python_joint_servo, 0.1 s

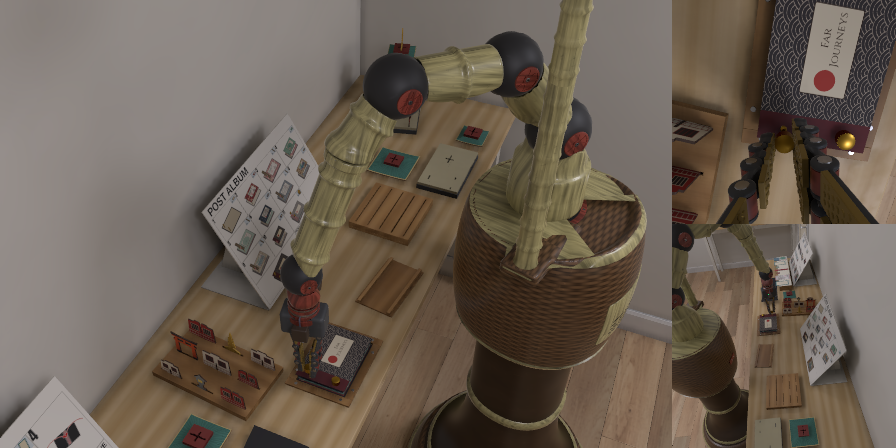R joints -62 38 38 83 0 21 -55, 293 492 66, -1 0 -100, -90 -44 1, 16. Torso joints 412. Base. Camera -431 1282 1447, 46 -57 -67, -79 -62 -1
arm.servo_j([-1.078, 0.656, 0.657, 1.456, 0.008, 0.373, -0.952])
arm.gripper.move(0.016)
torso.move(0.412)
base.move(0.000, 0.000, 0.000)

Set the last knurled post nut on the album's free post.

arm.servo_j([-1.073, 0.660, 0.661, 1.457, 0.005, 0.364, -0.955])
arm.gripper.move(0.000)
